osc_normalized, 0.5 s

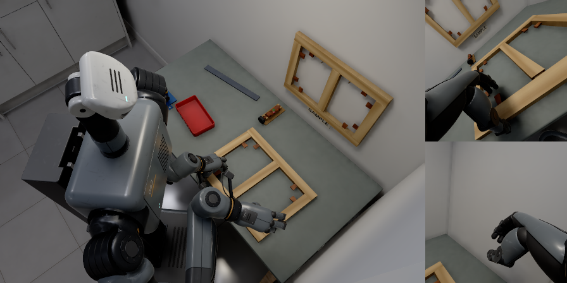R 445 -38 293, 52 25 -82, 80 -47 37, 25, tips 17 26 123, 25 67 124, 6 68 124, -13 40 67. L 232 195 31, -2 -1 -100, -74 -68 2, 79, tips 17 1 123, 28 -94 125, 6 -94 125, -13 -40 66. Base. Camera 333 -320 1226, -9 48 -87, 99 10 -5

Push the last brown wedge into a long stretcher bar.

[0.000, 0.000, 0.000, 0.000, 0.000, 0.000, 0.48, 0.000, 0.000, 0.000, 0.000, 0.000, 0.000, 0.000, 0.000, 0.000, 0.000, 0.000, 0.000, 0.000, 0.001, -0.083, 0.000, 0.000, 0.000, -0.03, 0.000, -0.100, 0.000, -0.010, 0.100, 0.001, 0.000, 0.097, 0.000, 0.000, 0.000, 0.000, 0.000, 0.000, 0.000]
